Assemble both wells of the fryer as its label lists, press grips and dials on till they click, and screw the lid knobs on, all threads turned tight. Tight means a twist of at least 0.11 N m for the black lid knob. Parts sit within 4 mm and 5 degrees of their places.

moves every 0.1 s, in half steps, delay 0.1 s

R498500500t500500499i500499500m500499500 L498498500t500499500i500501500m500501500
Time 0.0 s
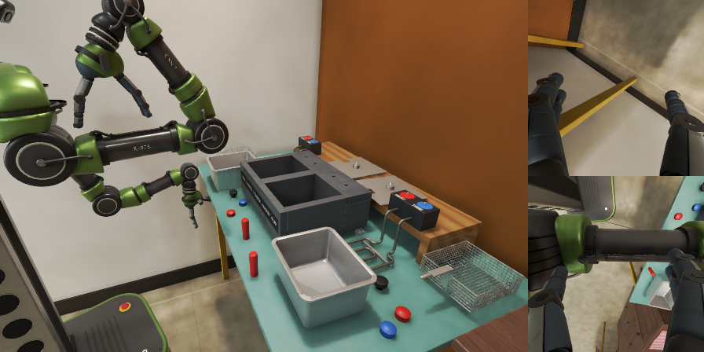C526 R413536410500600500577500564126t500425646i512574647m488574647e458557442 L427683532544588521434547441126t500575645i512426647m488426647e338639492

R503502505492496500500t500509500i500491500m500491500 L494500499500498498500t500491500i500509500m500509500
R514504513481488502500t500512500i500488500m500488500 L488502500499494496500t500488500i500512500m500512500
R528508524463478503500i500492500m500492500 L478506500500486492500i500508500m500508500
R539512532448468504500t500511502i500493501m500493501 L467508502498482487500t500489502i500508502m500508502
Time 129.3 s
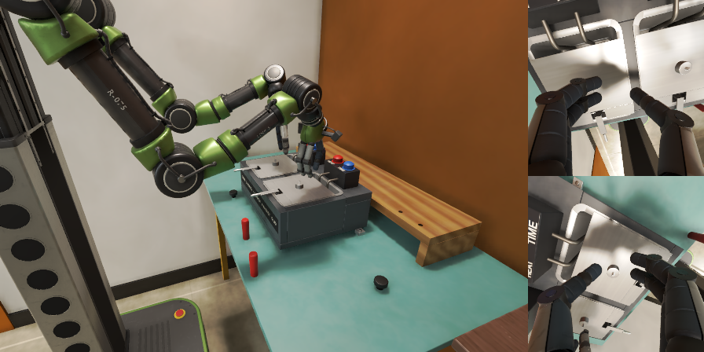C526 R532585434499600499439499421036t500473645i512526646m488526646e449562387 L515583477511599495503494400036t500527646i512474646m488474647e427555483

R412528407498496502500 L414520396500528490500
R412528407498496502500 L416526398500534488500
R414534410498496502500 L417538402500540488500
R416542410498496502500 L420550407500542488500
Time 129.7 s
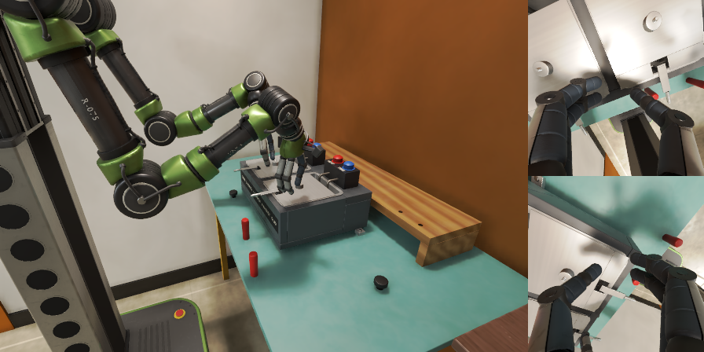C526 R517589418499600498441498419036t500473645i512526646m488526646e432568377 L501586459517598493486495401036t500527646i512474646m488474647e412563476

R419556415498496502500 L426566412503546486500
R424568420498496502500 L432582419503554486500
R431578427498496502500 L440592429503560486500
R436582432 L445596436503560486500
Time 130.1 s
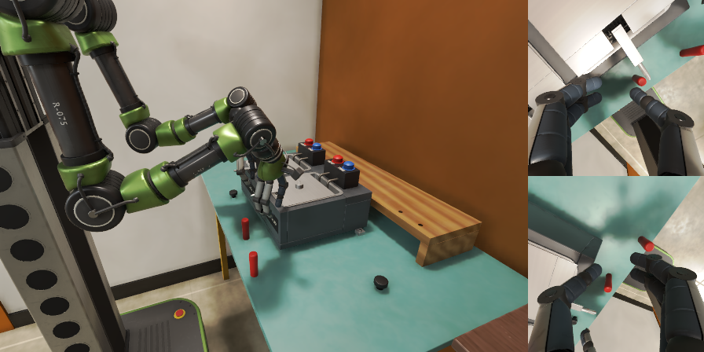C526 R503598403498600498443497418036t500473645i512526646m488526646e414570371 L488597443523597489459499409036t500527646i512474646m488474647e400567473

R446578445498498502500 L455590446502552488500
R457566457498498502500 L467574459502536490500
R473548472 L481552474501522494500
L490526488
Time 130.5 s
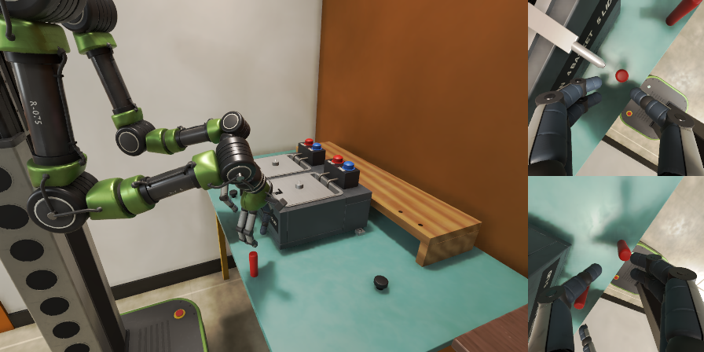C526 R494610393498600497444496417036t500473645i512526646m488526646e400568369 L480611434525595483434504425036t500527646i512474646m488474647e393568471

hold
hold
hold
hold
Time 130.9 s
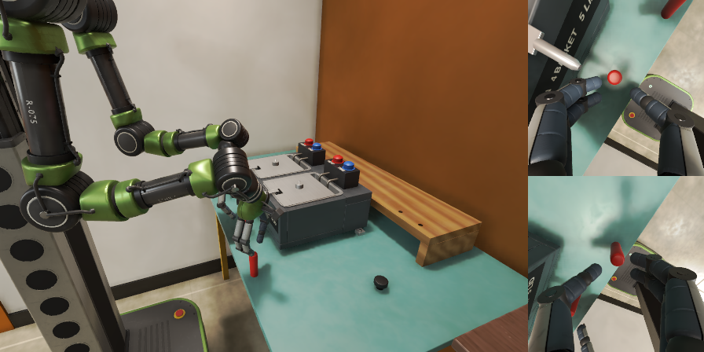C526 R492615391497600496445495417036t500473645i512526646m488526646e398568369 L479616432526595482430506429036t500527646i512474646m488474647e393568471

hold
R498500502 L498500502
L500500502
hold
R498498502
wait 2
R498518500 L503518496
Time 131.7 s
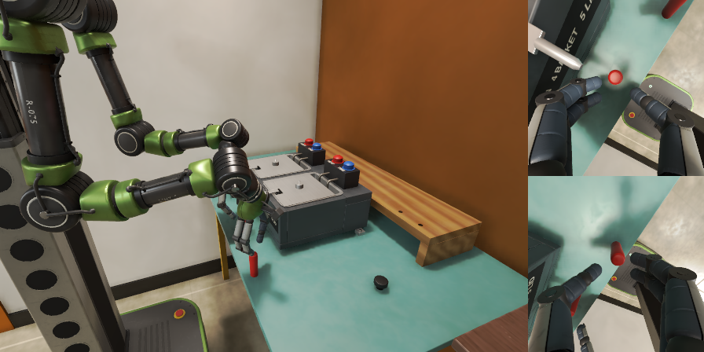C526 R491615391497600496445495417036t500473645i512526646m488526646e398568369 L479616432526595482430506429036t500527646i512474646m488474647e393568471

R498538500 L507538493
R496556497 L512554490498500500500
R496560497t500504500i500497500m500496500 L514556489t500495500i500504500m500504500
R496554497t500505500i500496500 L512548490i500505500m500505500
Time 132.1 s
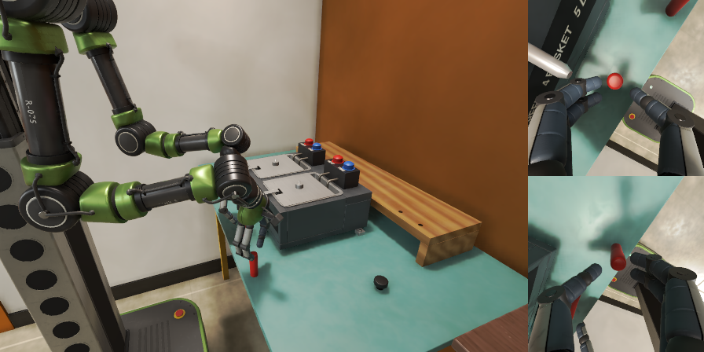C526 R491619391497600496445495417036t500473645i512526646m488526646e397568369 L480620431525595482430506429036t500527646i512474646m488474647e394568471

R498542498t500505500i500496500m500495500 L508538491500500500500t500495500m500505500
R498524500t500505500i500496500m500495500 L503522494t500494500i500505500m500505500
Rt500505500i500496500m500496500 L502510498t500495500i500505500m500505500
Rt500505500i500496500m500495500 Lt500494500i500505500m500505500
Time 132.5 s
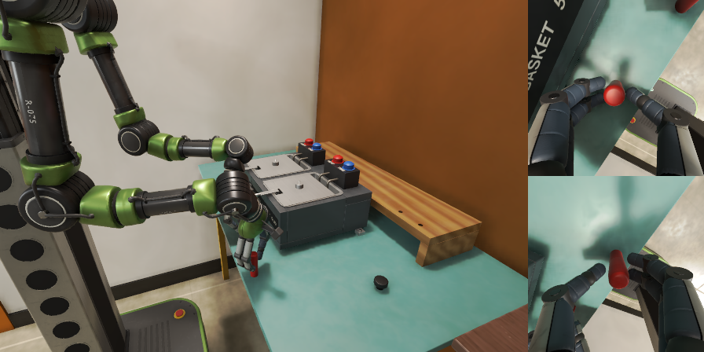C526 R491629390497600496445495417026t500478645i512522646m488521646e397568369 L482629429525595482430505429025t500521646i512479646m488479647e396567470

Rt500505500i500496500m500495500 Lt500494500i500505500m500505500
R498498500t500505500i500496500 Lt500494500i500505500m500505500
Rt500502500i500496500m500495500 Lt500498499i500501500m500501500
Rt500499500i500496500m500501500 Lt500489495i500508497m500508497
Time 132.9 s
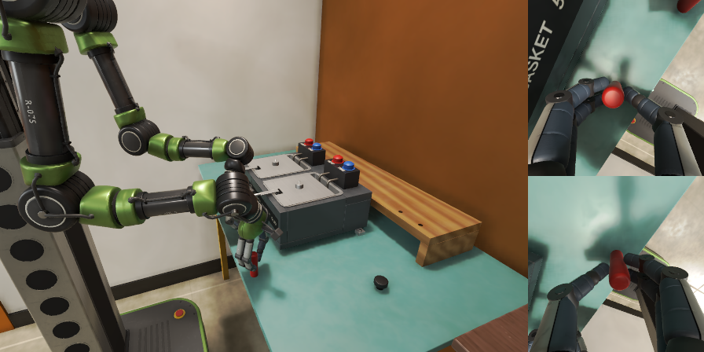C526 R491629390497600496445495417016t500484646i512518646m488517647e397568369 L483629429525595481430505429015t500516646i512483647m488484647e397567470

Rt500506498i500497499m500496499 Lt500480489i500515493m500515493
Rt500517493i500491497m500489496 Lt500475486i500521491m500521491
Rt500524488i500485494m500482493 Lm500520491
Rt500518492i500487495m500485494 Lt500477488m500521491
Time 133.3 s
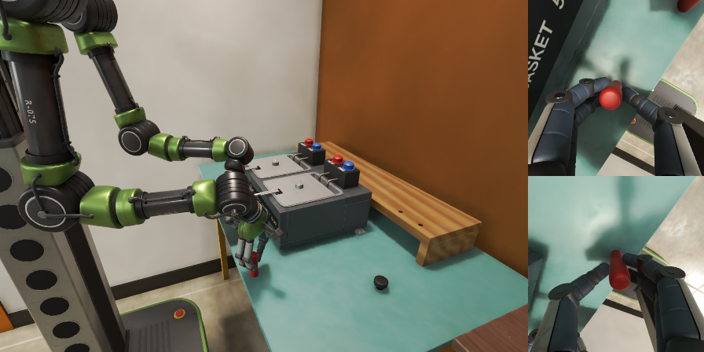C526 R491629390497600496445495417015t500484646i512516647m488516647e397568369 L483629429525595482430505429012t500513644i512483646m488484646e397567470

R498496502i500486494m500484493 L496494501i500521491
R497486504500498498500 L490476508502502492500
R495474507501492494500m500484494 L480456519505506483500
R489470512503480482500 L469432535513512464500
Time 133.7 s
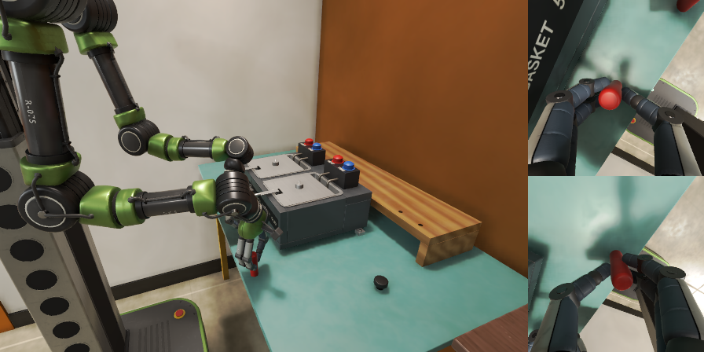C526 R491629390497600496445495417012t500487644i512516646m488516646e397568369 L482629429525595482430505429012t500513644i512484646m488485646e396568470

R482470521505468473500 L456420548521518447500
R471470531505458462500 L448424557527522436500
R468468539503454456500 L445440563530522432500
R466468540497450451500t500520490i500483493m500482492 L447468565534520431500
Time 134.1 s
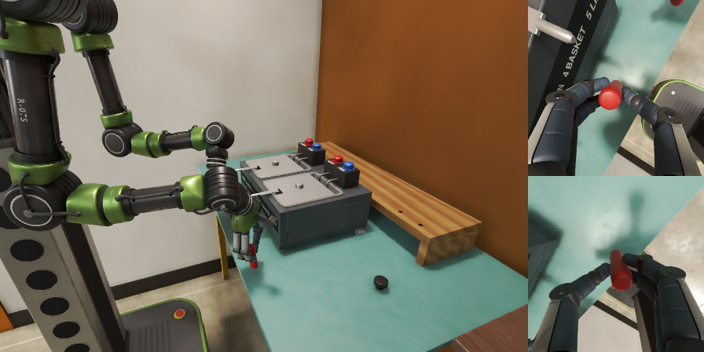C526 R489623394511599499459504409012t500487644i512516646m488516647e390566368 L477616437549586487428532438012t500513644i512484646m488485646e378570474

R470472539494450448500t500522489i500481492m500480491 L446492567536518432500
R473476535493448444500t500523488i500480491m500479490 L446508569540516430500t500478489
R475480532493448444500m500479491 L445512571542514431500
R474480530489448443500 L443504572544510431500
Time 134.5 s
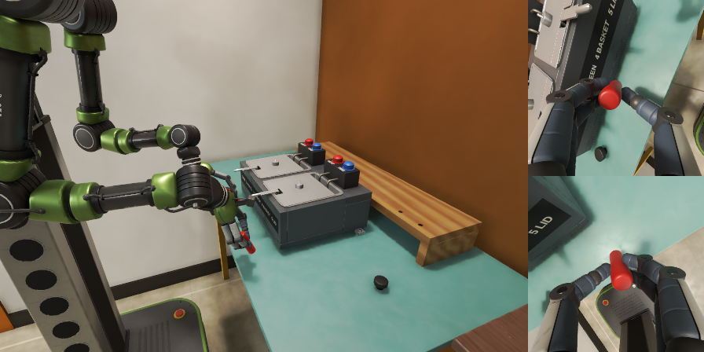C526 R485619400537593504486509401011t500487644i512516646m488515646e376561363 L469612447576565494440565453012t500513644i512484646m488485646e351566481

R474480530486448444500 L443490574544508433500
R473480531483448444500 L443474574543504435500
R475480532478448445500 L447464571543502437500
R477480534475452442500 L457464561535500444500
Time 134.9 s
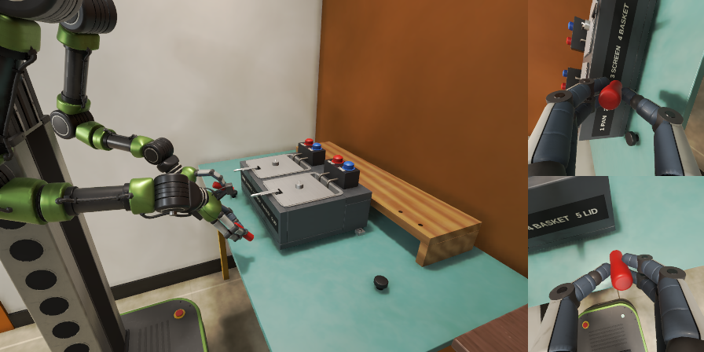C526 R481614406566574515523499403011t500487644i512516646m488515646e367555357 L459610462597526502475595480012t500513644i512484646m488485646e331556489

R477480536473458440500 L472470548527502456500
R475482536470464437500 L497482536518500473500
R475482534470470437500 L519492528511500486500
R478484528474478446500 L525496517
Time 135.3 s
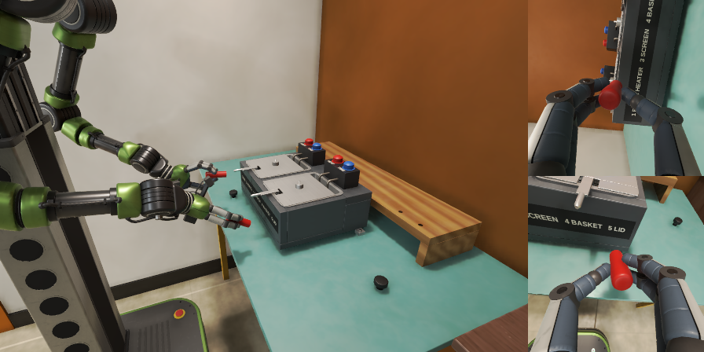C526 R477610412583551524542472414011t500487644i512516646m488515646e366551344 L454604471600498503502600498012t500513644i512484646m488485646e322551487

R485488524479484459500
R488490520484490468500
R490492518485492471500
R488492518485492473500
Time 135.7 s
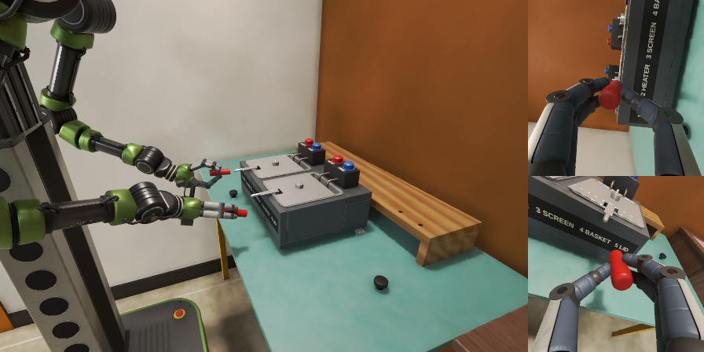C526 R474608416591532528541450424011t500487644i512516646m488515646e377550328 L457603473600495503505600500012t500513644i512484646m488485646e323552482

R489492516485494473500 Lt500479490m500521490
R491492515485496475500
R493492515487498475500
R495490515487498475500
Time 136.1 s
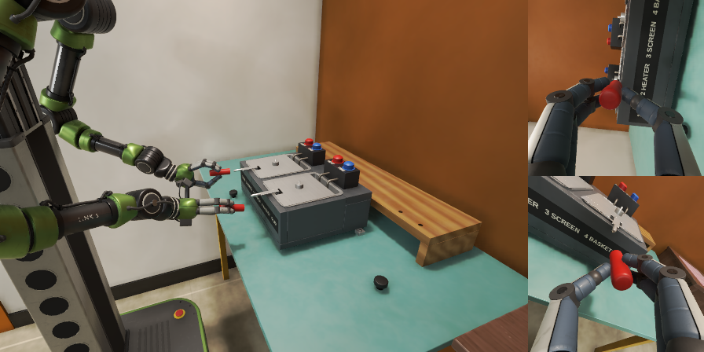C526 R472607419593519530535437431011t500487644i512516646m488515646e389551321 L457603473600495503505600500012t500513644i512484646m488485646e323552482

R493492515487498473500
R493490517485498471500
R494490519484498468500
R510492522487498475500
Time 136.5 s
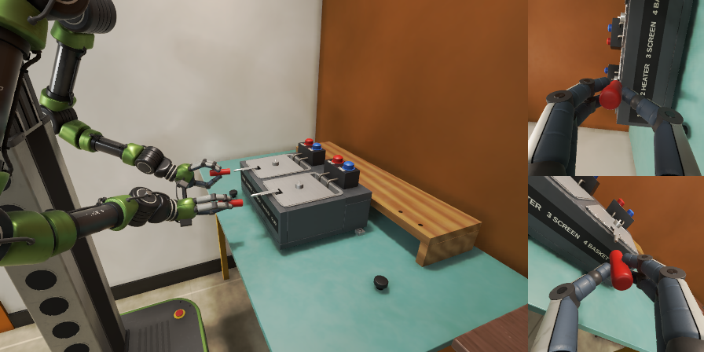C526 R471605422595506531524426438011t500487644i512516646m488515646e401553319 L457603473600495503505600500012t500513644i512484646m488485646e323552482

R524494521491498484500
R526496513495500493500
R515498507
hold
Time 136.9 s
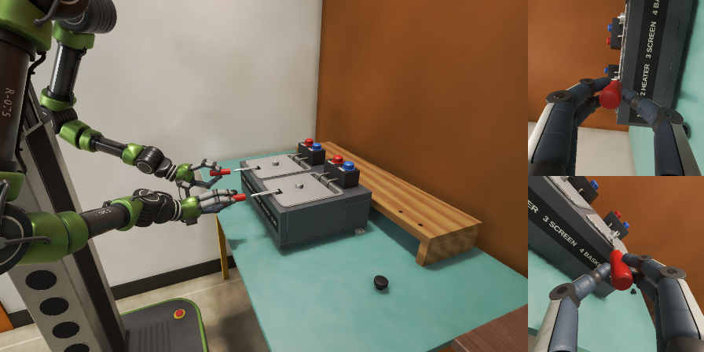C526 R474604426595496531516419443011t500487644i512516646m488515646e401555323 L457603473600495503505600500012t500513644i512484646m488485646e323552482

Rt500522489
hold
hold
hold
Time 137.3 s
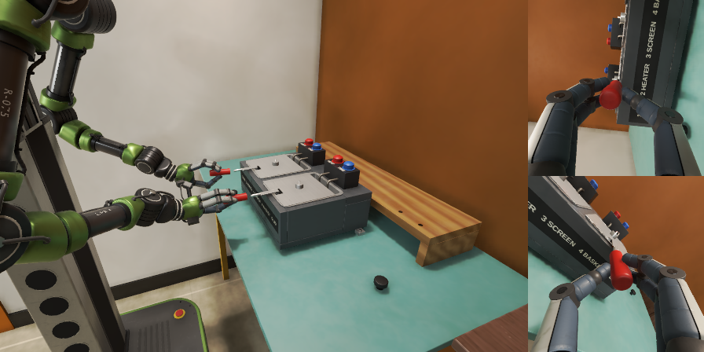C526 R474604426595496531515419443011t500487644i512516646m488515646e401556324 L457603473600495503505600500012t500513644i512484646m488485646e323552482

R502500500
L502502500t500479490i500522490m500521490
hold
hold
hold
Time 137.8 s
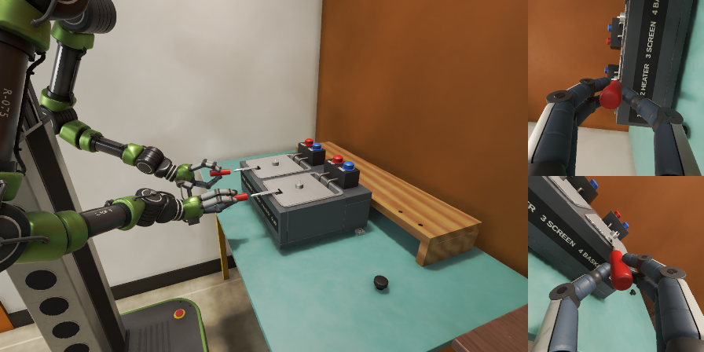C526 R474604426595496531515419443011t500487644i512516646m488515646e400556324 L457604473600495503505600500012t500513644i512484646m488485646e323552482

R509502504500498498500 L509502506501496494500
R521504506501496496500t500529483i500473486m500473486 L517504507502492490500t500472484i500527486m500527486
R529504510t500531482i500472485m500471485 L523504509t500470483i500529485m500528485
R533500510 L525502509501496494500
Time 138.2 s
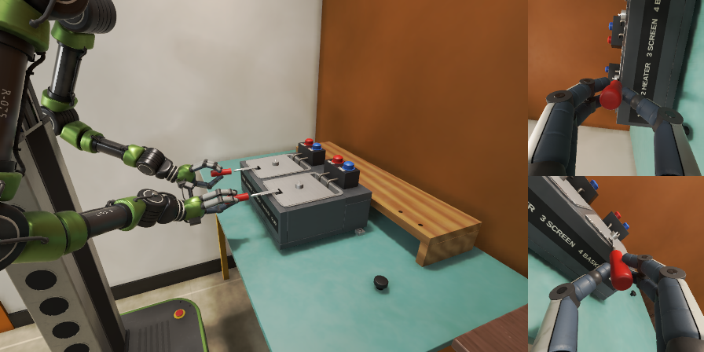C526 R476604427595495532515419443011t500487644i512516646m488515646e398556326 L458604474600493505507600501011t500513644i512484646m488485646e324553482

R536500513 L530500512t500470482m500528485
R538500514 L534500513
R536500513 L534498513
R531498510 L533498510
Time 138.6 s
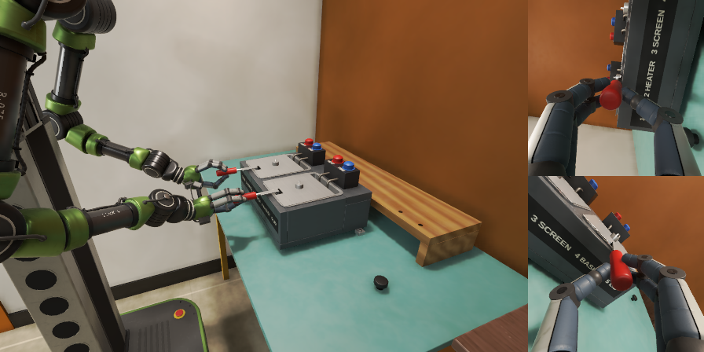C526 R482604429594494533515419443011t500487644i512515646m488515646e393558332 L463604476599490507510599502011t500513644i512484646m488485646e328556479

R527498509 L529498510
R525498509 L525500509
R522500511 L523500509
R528500512 L523500509
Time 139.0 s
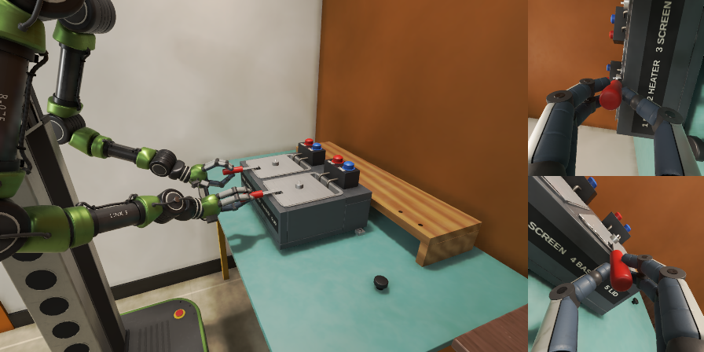C526 R486604430594494533515419443010t500487644i512515645m488515646e391560336 L468604477599490507510599502011t500513644i512484646m488485646e332558476

R528500514502500500500t500532479i500474488m500473487 L525500509
L531500510
L531502508
Lt500468480i500527487m500527487
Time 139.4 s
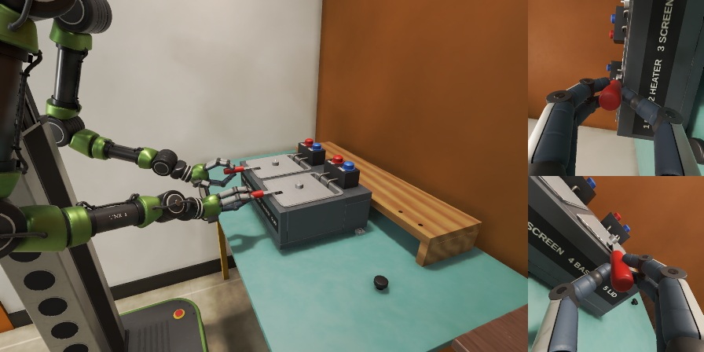C526 R487604430594494533515419443010t500488643i512516645m488515646e390560338 L469604478599490506510599502011t500512644i512484646m488485645e334559474

L527500507
hold
hold
R514502511 L518500503
R505502507 L508500500500498502500
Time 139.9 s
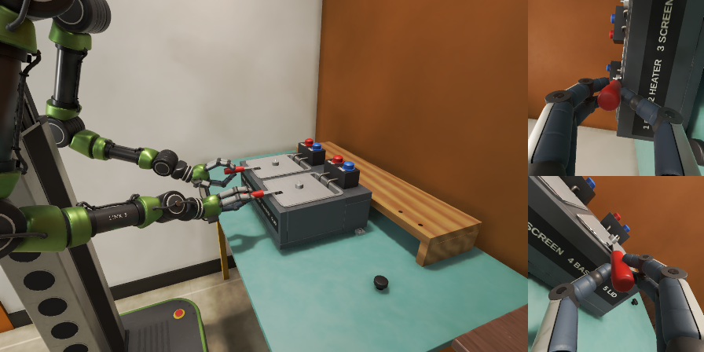C526 R487604430594493533515419443010t500489643i512516645m488515646e391560339 L470604478599489506510599502010t500511643i512483646m488485645e335560474

R495502503 L499500496
R488502500 L493500495500498502500
L493498495
L493498496500498500500
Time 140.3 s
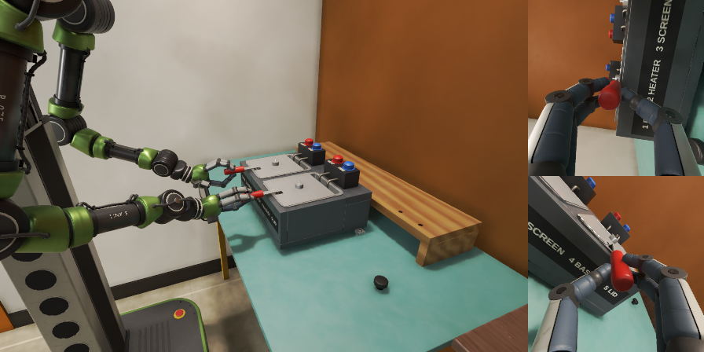C526 R486604430594494533515419443010t500488643i512516645m488515646e391560337 L469604478599490507510599502011t500512643i512483646m488485646e333559476

R492498498
hold
hold
hold
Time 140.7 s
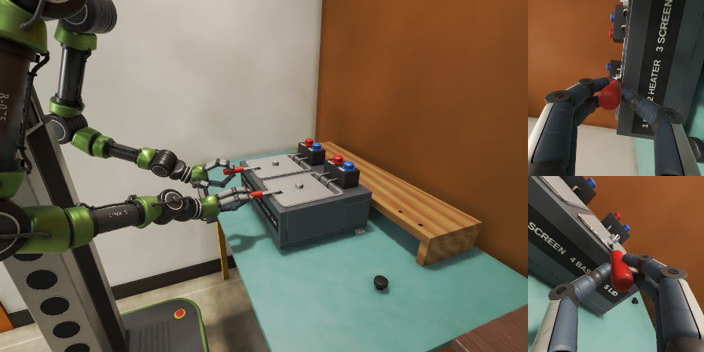C526 R486604430594494533515419443010t500488643i512516645m488515646e392559335 L469604477599490508510599502011t500512643i512483646m488485646e332558477

hold
hold
hold
R498502502
hold
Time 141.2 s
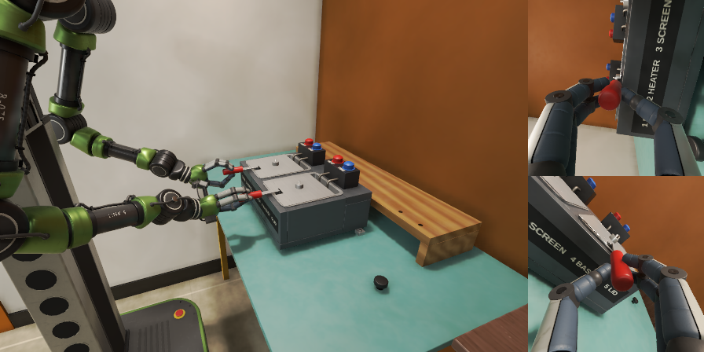C526 R485604429594494533515419443010t500488643i512516645m488515646e392559335 L468604477599490508510599502011t500512643i512483646m488485646e332558477

hold
hold
R496500499 Lt500476486i500521491m500521491
Lt500491497i500508498m500508498
R496500497 Lt500501500i500499500m500499500
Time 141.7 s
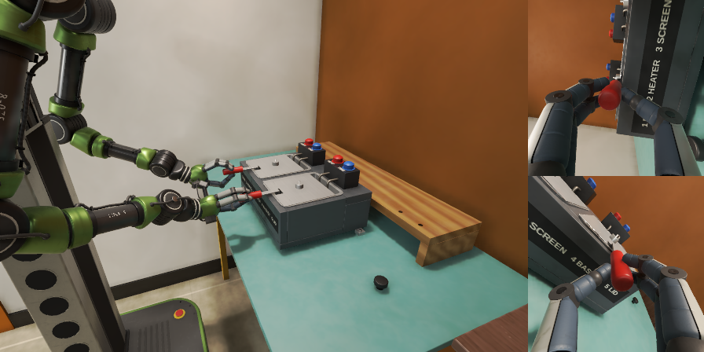C526 R485604430594494533515419443010t500488643i512516645m488515646e392559335 L468604477599490508510599502011t500512643i512483646m488485646e332558477

Rt500525487i500479492m500478491 Lt500502500i500498500m500498500
Rt500509497i500493498m500492498 Lt500502500i500497500m500497500
Rt500499500i500501500m500501500 Lt500503500i500496500m500496500
R498500502t500498500i500502500m500502500 Lt500510500i500491500m500491500
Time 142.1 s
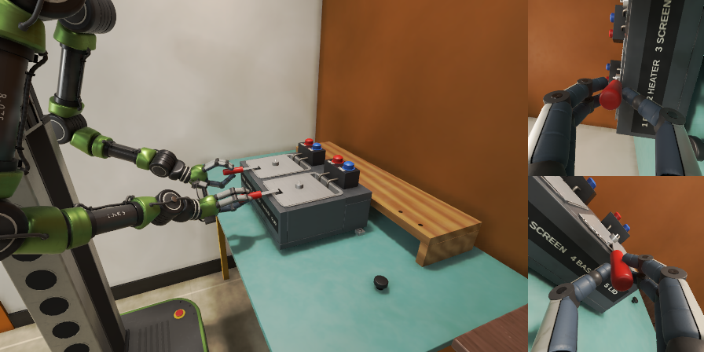C526 R485604429594494533515419443011t500487644i512516646m488516646e391559335 L468604477599490508510599502017t500516644i512481646m488482646e332558477

Rt500498499i500503500m500503500 Lt500512501i500494500m500493500
Rt500497499i500504500m500504500 Lt500509501
Rt500490500i500509500m500509499 L498500500t500504501
Rt500489502i500507501m500508500
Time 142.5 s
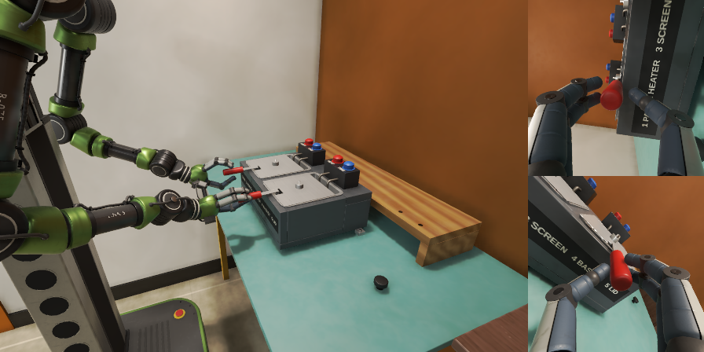C526 R485604429594494533515419443017t500484644i512519646m488518647e392559335 L468604477599490508510599502033t500525645i512474646m488475646e332558477

Rt500492502i500504501m500505501
Rm500502500
hold
Rt500499500
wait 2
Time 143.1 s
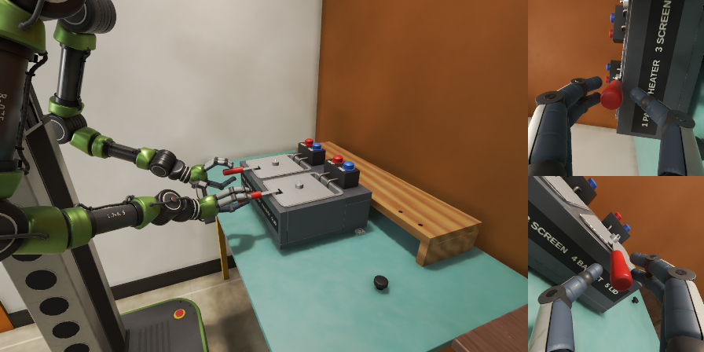C526 R485604429594494533515419443036t500473645i512526647m488526646e392559335 L468604477599490508510599502036t500528645i512474646m488474646e332558478

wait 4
R500498498
hold
hold
hold
R477500491 L477500491
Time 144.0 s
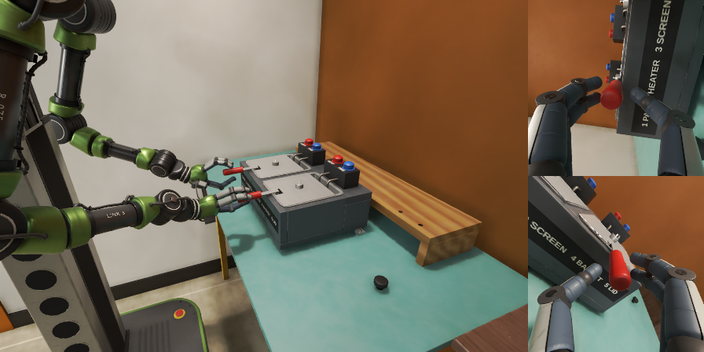C526 R485604429594494533515419443036t500473645i512526647m488526646e391559335 L468604477599490508510599502036t500528645i512474646m488474646e332558478

R454500483498500500500t500496500i500505500m500504501 L454500483500500502500t500504500i500495500m500495500
R443496466489498502500 L436496475504502509500
R454492456481500502500t500496500i500504500 L433490477511502516500
R479488449470500506500m500502500 L447486490517502528500
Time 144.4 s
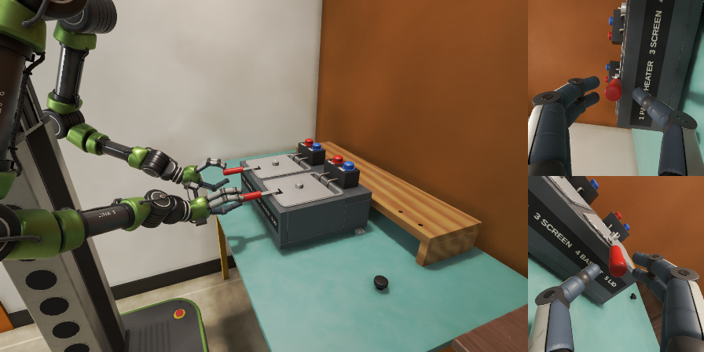C526 R479604427594495534516418444041t500470645i512529647m488529647e394556328 L462604475599492508508600502042t500530645i512471646m488471646e328555482

R506486450462500507500 L463486503522502535500
R525486454455498510500 L477486514523502539500
R538490463453494509500 L487488526524506541500
R549496469451490511500 L494488540524508543500
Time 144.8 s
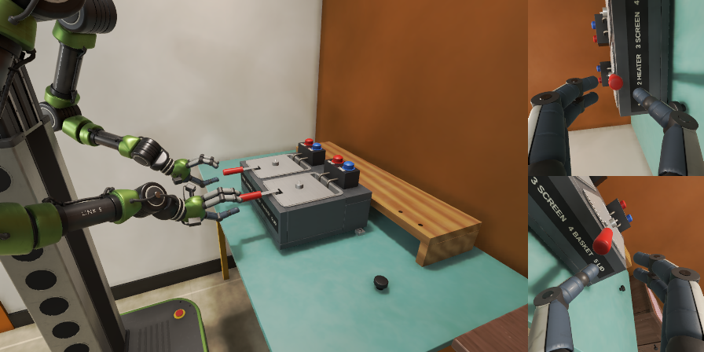C526 R479602417594508533520408465045t500468645i512531647m488530647e386552324 L454602475599513506487598516045t500531645i512469646m488469646e322551489

R560498473447488512500 L500490553525512548500
R573500471438484514500 L505492560528516554500
R586500468432480515500 L508498563531522561500
R592502465429476517500 L513510558532526565500
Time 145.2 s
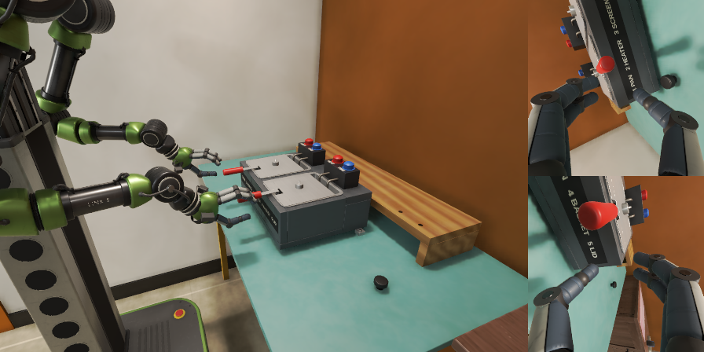C526 R489602412590526535528404499045t500468645i512531647m488530647e376555339 L453601484592540504461586533045t500532645i512469646m488469646e323553474

R595502464428474516500 L519524551530530567500
R595502464429470517500 L527536538528532567500
R595502464431466517500 L531546529526536566500
R595502462433462519500 L535552521524538564500
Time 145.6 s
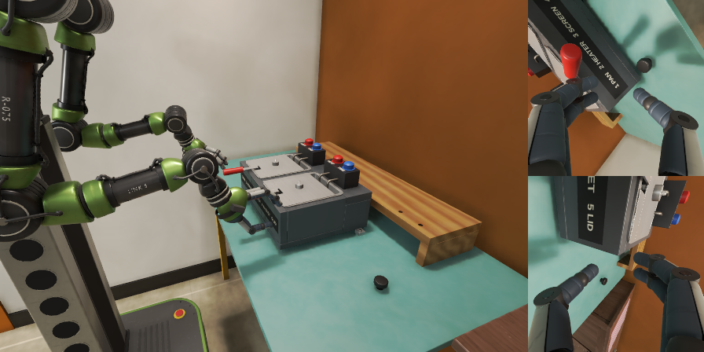C526 R505603405581548533533416543045t500468645i512531647m488530647e385564357 L456606492570572499441559555045t500532645i512469646m488469646e340562469

R593500461435460520500 L535554519520540563500
R593500461437456518500 L533554517514544564500
R593500463439454519500 L533554517510544563500
R593502463443450519500 L531552516507544558500
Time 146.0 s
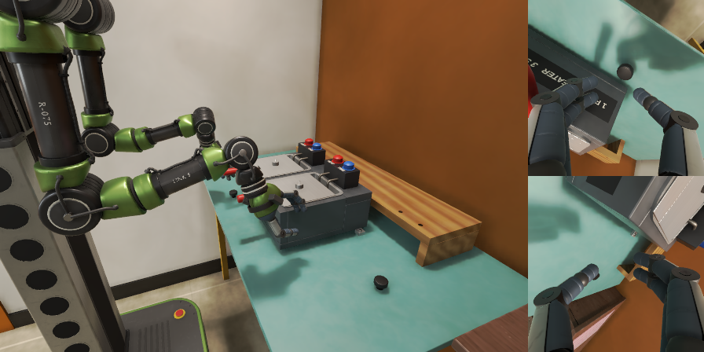C526 R521604399566569529525443578045t500468645i512531647m488530647e406569368 L462616495537593494441528575045t500532645i512469646m488469646e363569473

R593502463447448522500 L528548514506540552500
R591504463451444523500 L520542510504530540500
R589508462453442523500 L511532506503520525500
R587518462457438522500 L504518503502510513500
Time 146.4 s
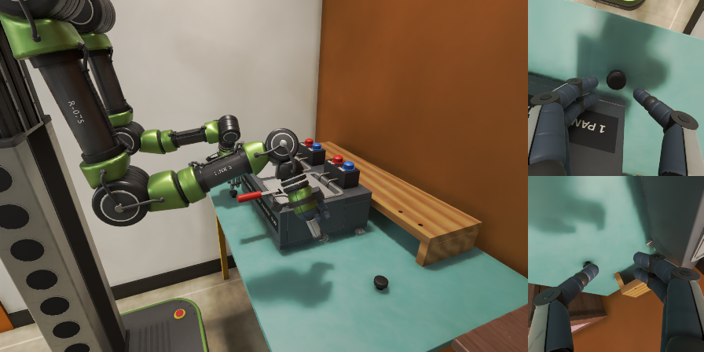C526 R538605392547585523503472596045t500468645i512531647m488530647e427569374 L466625497507599493453510588045t500532645i512469646m488469646e383569475

R585528462460436525500
R583540461464436526500
R583548461468434526500 L498500500
R581556463472432527500
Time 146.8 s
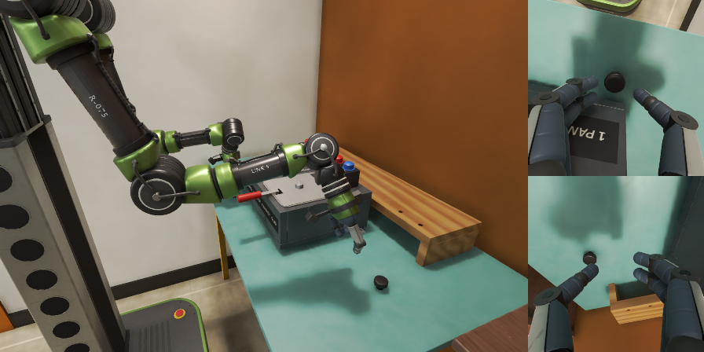C526 R552611385525595516468492595045t500468645i512531647m488530647e446564377 L466627497503600493456508589045t500532645i512469646m488469646e386569476

R581556463478432528500
R576554464482436529500
R567550468485442526500
R549542477490456518500
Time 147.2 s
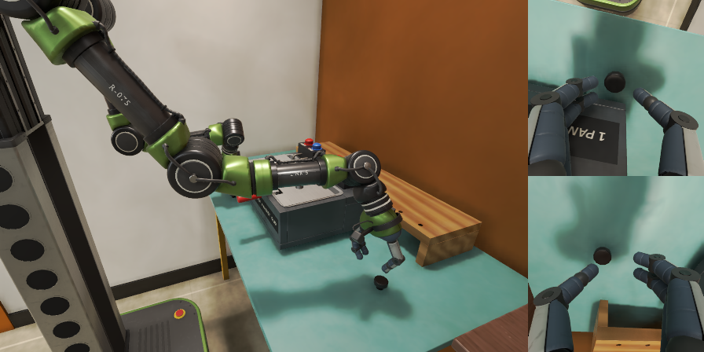C526 R566621379502600509435495576045t500468645i512531647m488530647e465555377 L466627497503600493456508589045t500532645i512469646m488469646e386569476

R531534486494470511500
hold
hold
hold
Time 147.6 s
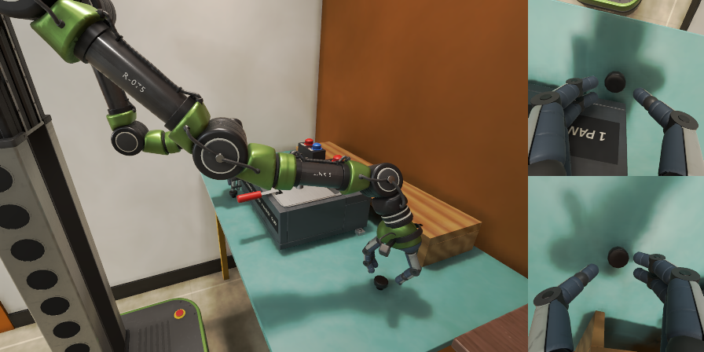C526 R572627376494600505423492564045t500468645i512531647m488530647e478545377 L466627497503600493456508589045t500532645i512469646m488469646e386569476

R498498502500500500500
hold
hold
hold
